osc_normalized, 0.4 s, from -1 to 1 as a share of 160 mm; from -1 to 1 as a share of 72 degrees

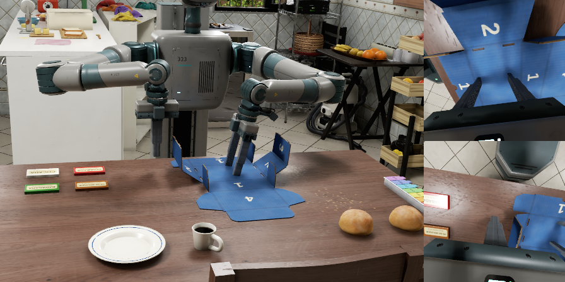R 535 -233 67, 0 0 -100, 2 100 0, 0. L 578 14 17, 0 -21 -98, 100 -2 0, 76. Base. Camera 2174 -563 672, -90 28 -32, 28 96 5

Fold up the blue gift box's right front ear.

[-0.167, 0.291, -0.279, -0.036, -0.005, 0.000, 1.00, 0.001, 0.002, -0.001, 0.000, 0.000, 0.000, -0.19, 0.000, 0.000, 0.000]
